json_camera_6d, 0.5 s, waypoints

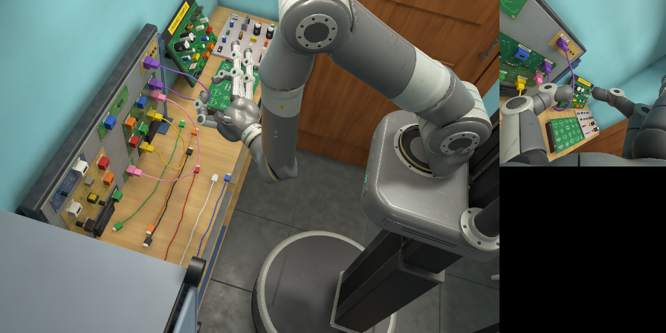R -105 -204 1046, -61 -70 38, 63 -71 -31, 28, tips 0 -27 158, 30 125 157, 0 25 160, -30 125 157. Base. Camera 1946, 11 -55 -83
{"arm": {"position": [-0.105, -0.204, 1.046], "rotation": [-0.486, -0.048, -0.873, 0.630, -0.711, -0.312], "gripper": 0.028, "thumb": [0.000, -0.027, 0.158], "index": [0.030, 0.125, 0.157], "middle": [0.000, 0.025, 0.160], "ring": [-0.030, 0.125, 0.157]}, "base": [0.000, 0.000, 0.000]}

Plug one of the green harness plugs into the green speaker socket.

{"arm": {"position": [-0.060, -0.162, 1.164], "rotation": [-0.271, -0.661, -0.700, 0.937, -0.347, -0.036], "gripper": 0.028, "thumb": [0.000, -0.027, 0.158], "index": [0.030, 0.124, 0.157], "middle": [0.000, 0.025, 0.160], "ring": [-0.030, 0.125, 0.156]}, "base": [0.000, 0.000, 0.000]}
